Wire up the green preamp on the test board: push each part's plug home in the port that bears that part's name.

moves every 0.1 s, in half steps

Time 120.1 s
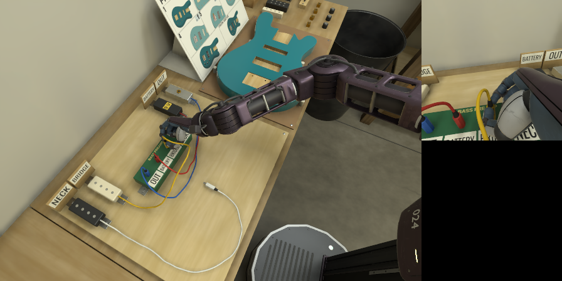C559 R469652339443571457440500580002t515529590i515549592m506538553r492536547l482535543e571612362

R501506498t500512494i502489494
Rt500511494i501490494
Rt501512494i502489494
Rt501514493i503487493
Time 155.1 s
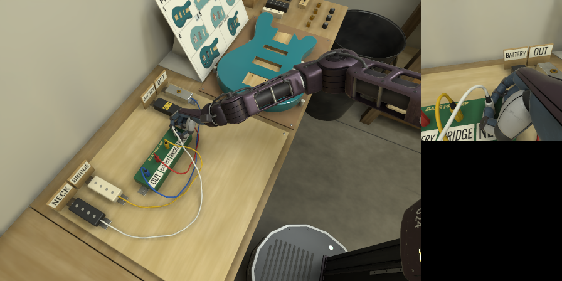C559 R475656349443570457439500580001t516530591i516549592m505538553r491536547l482535543e577611366

R501512498
hold
R501512498
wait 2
R501506498
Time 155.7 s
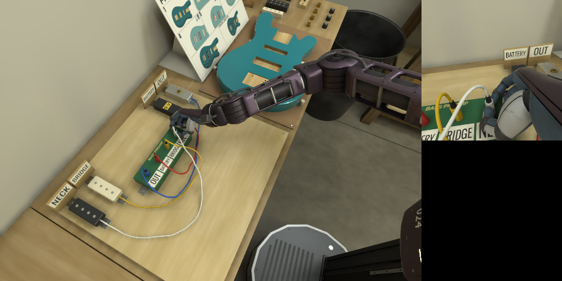C559 R475657349444570457439500579001t516530591i516549592m505538553r491536547l482535543e577611366

R501500498e498488503
R501498498e498490503
Rt500518488i503481487
Rt500507496i501493496
Rt500499500i500501500
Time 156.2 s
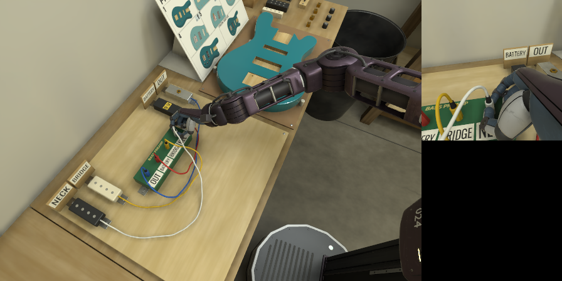C559 R475656349444571457439500580001t515530591i516550592m505538553r491536547l482535543e577610366

Rt501496500i500503500
Rt501494500i500505500
Rt500491501i499508499m500499504r500499504l500500502
Rt499494500i499505499m500498506r500499503l500499503
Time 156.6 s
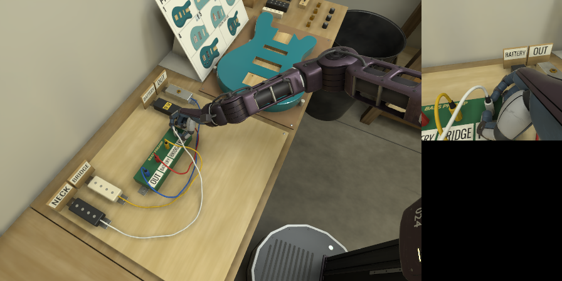C559 R475657349444571457439500580011t516523591i515556592m505537555r492535549l482535543e577609366

Rt499497500m500499507r500498506l500498505
Rt499500499i499500500m500500505r500500503l500499503
Rt499501500m500501504r500500503
Rr500500502l501500501
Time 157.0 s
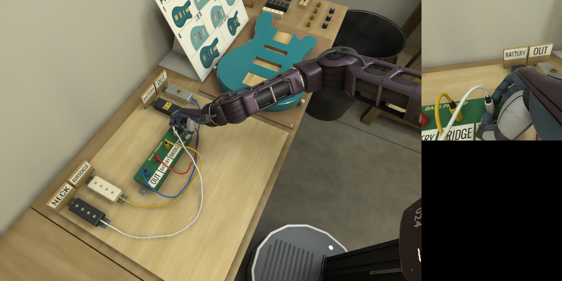C559 R475657349444571457439500580013t514522591i514557592m505536561r492535553l482533547e577609366

R504494501l501500501
R509486504l500500501
R519474511r500500501l500500501
R528462519l500500501
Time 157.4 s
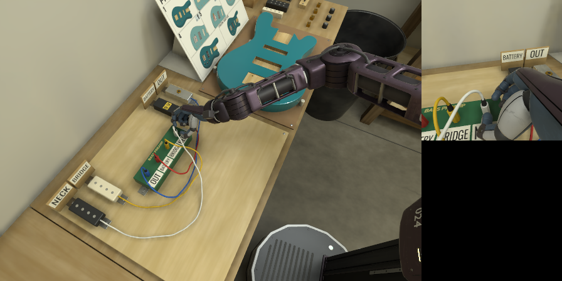C559 R477653351444571457439500580012t514522591i514557592m505537562r492534554l482533548e579608368

R538446526l500500501
R546434531r500499501l500500501
R550422534
R553418536l501500501
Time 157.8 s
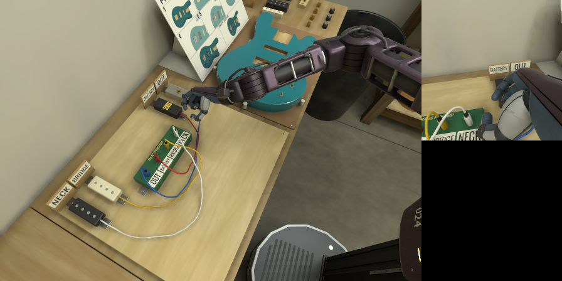C559 R486640357444571457440500580012t514522591i514557592m505537562r492533556l482533550e588601374

R550420536e559446527
R546428531e553450521
R533446522
R523464513
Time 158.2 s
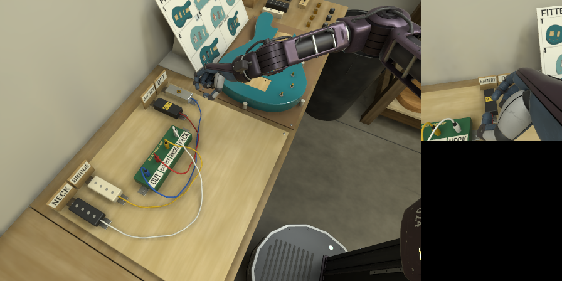C559 R494628363444571457440500580012t514522591i514557592m505537562r492533556l482533550e598592378

R511482505
hold
hold
hold
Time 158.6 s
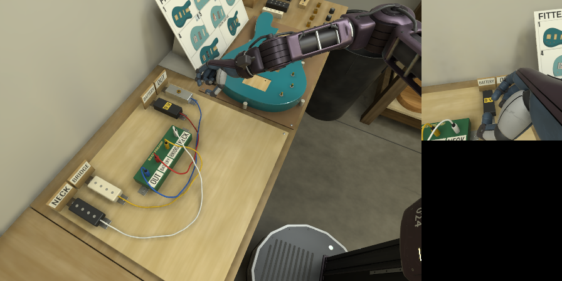C559 R495626364444571457439500580012t514522591i514557592m505537562r492533556l482533550e600591379

hold
hold
hold
hold
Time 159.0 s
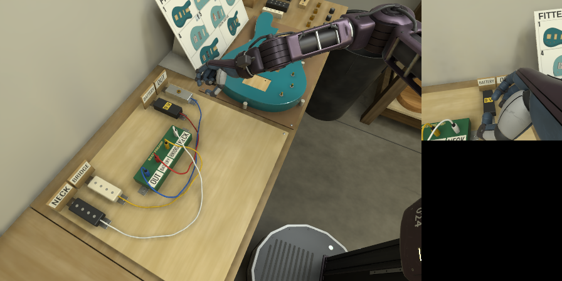C559 R495626364444571457439500580012t514522591i514557592m505537562r492533556l482533550e600591379

hold
hold
hold
hold
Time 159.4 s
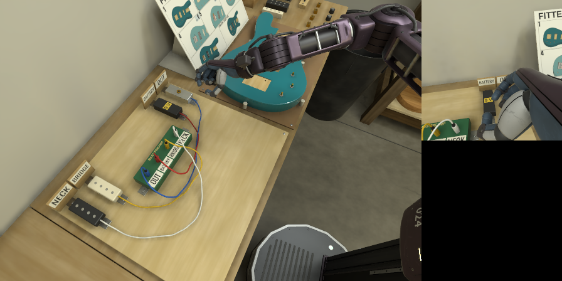C559 R495626364444571457439500580012t514522591i514557592m505537562r492533556l482533550e600591379

done
